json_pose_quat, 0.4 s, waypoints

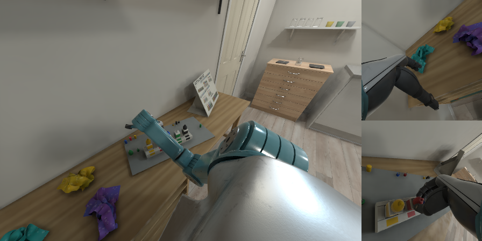R 458 -421 888, 0 0 -100, 23 -97 0, 18, tips 14 30 124, 24 63 125, 6 63 125. L 374 179 914, -6 0 -100, -100 0 6, 96, tips 15 12 123, 21 -106 124, 4 -106 125. Base. Head -60 38. Camera 114 -75 1370, 39 -68 -61, -87 -50 0
{"right": {"position": [0.458, -0.421, 0.888], "rotation": [0.001, 0.993, 0.114, 0.000], "gripper": 0.018, "thumb": [0.014, 0.030, 0.124], "index": [0.024, 0.063, 0.125], "middle": [0.006, 0.063, 0.125]}, "left": {"position": [0.374, 0.179, 0.914], "rotation": [0.021, 0.707, -0.707, -0.022], "gripper": 0.096, "thumb": [0.015, 0.012, 0.123], "index": [0.021, -0.106, 0.124], "middle": [0.004, -0.106, 0.125]}, "base": [0.000, 0.000, 0.000], "head": [-1.048, 0.662]}

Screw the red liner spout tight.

{"right": {"position": [0.458, -0.422, 0.888], "rotation": [0.000, 0.970, 0.243, -0.001], "gripper": 0.024, "thumb": [0.015, 0.027, 0.124], "index": [0.024, 0.067, 0.125], "middle": [0.006, 0.067, 0.125]}, "left": {"position": [0.374, 0.179, 0.915], "rotation": [0.018, 0.707, -0.707, -0.021]}, "base": [0.000, -0.001, 0.000]}
